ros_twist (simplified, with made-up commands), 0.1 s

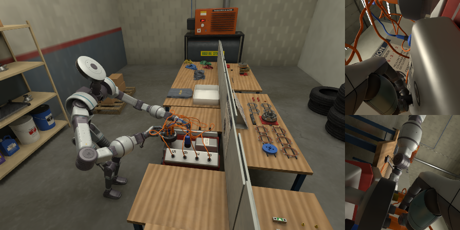R 691 -62 164, 96 21 -16, -19 97 14, 6, tips 16 45 152, 25 71 154, 8 70 156. L 902 171 69, 86 0 -52, -36 72 -59, 9, tips 18 -40 154, 33 -68 154, 8 -70 154. Base. Camera 1005 -1361 1148, -15 84 -52, 99 15 -4

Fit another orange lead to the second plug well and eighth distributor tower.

right_twist: {linear: {x: -0.004, y: 0.020, z: 0.030}, angular: {x: 0.00, y: 0.00, z: 0.00}}
right_gripper: {position: 0.000}
right_thumb: {thumb_x: 0.000, thumb_y: 0.000, thumb_z: 0.000}
right_index: {index_x: 0.000, index_y: 0.000, index_z: 0.000}
right_middle: {middle_x: 0.000, middle_y: 0.000, middle_z: 0.000}
left_twist: {linear: {x: -0.004, y: 0.020, z: 0.050}, angular: {x: 0.00, y: 0.00, z: 0.00}}
left_gripper: {position: 0.000}
left_thumb: {thumb_x: 0.000, thumb_y: 0.000, thumb_z: 0.000}
left_index: {index_x: 0.000, index_y: 0.000, index_z: 0.000}
left_middle: {middle_x: 0.000, middle_y: 0.000, middle_z: 0.000}
cmd_vel: {linear: {x: 0.000, y: -0.001}, angular: {z: -0.01}}
